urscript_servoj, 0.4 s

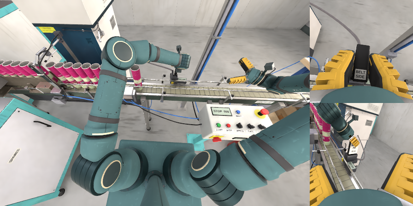R joints 39 28 -7 97 72 86 18, 531 -394 275, 56 82 -7, 77 -49 42, 87. L joints -13 62 29 83 74 -53 96, 694 -120 170, 74 0 -67, 0 -100 0, 21. Torso joints 123. Camera 77 4 657, 51 3 -86, 5 -100 0
servoj([0.6772, 0.4876, -0.1162, 1.6909, 1.2480, 1.5064, 0.3062]) # right
rq_move(1) # right
servoj([-0.2192, 1.0823, 0.5081, 1.4472, 1.2829, -0.9165, 1.6717]) # left
rq_move(195) # left
set_torso([0.123])

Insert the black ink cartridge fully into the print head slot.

servoj([-0.2181, 1.0953, 0.5007, 1.4505, 1.2644, -0.9125, 1.6918]) # left
rq_move(237) # left
